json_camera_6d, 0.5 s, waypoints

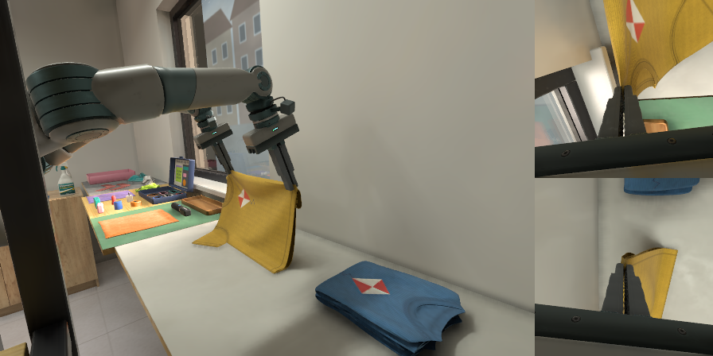R 60 16 707, 36 87 34, -77 48 -41, 3. L -142 -30 1034, 36 86 35, -77 49 -40, 4. Base. Camera 353, -6 -98 -17
{"right": {"position": [0.060, 0.016, 0.707], "rotation": [0.521, 0.120, -0.845, -0.774, 0.484, -0.408], "gripper": 0.003}, "left": {"position": [-0.142, -0.030, 1.034], "rotation": [0.521, 0.126, -0.844, -0.772, 0.491, -0.404], "gripper": 0.004}, "base": [0.000, 0.000, 0.000]}

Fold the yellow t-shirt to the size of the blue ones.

{"right": {"position": [0.076, -0.056, 0.708], "rotation": [0.522, 0.124, -0.844, -0.721, 0.593, -0.359], "gripper": 0.003}, "left": {"position": [-0.126, -0.101, 1.036], "rotation": [0.523, 0.132, -0.842, -0.715, 0.605, -0.350], "gripper": 0.002}, "base": [0.000, 0.000, 0.000]}
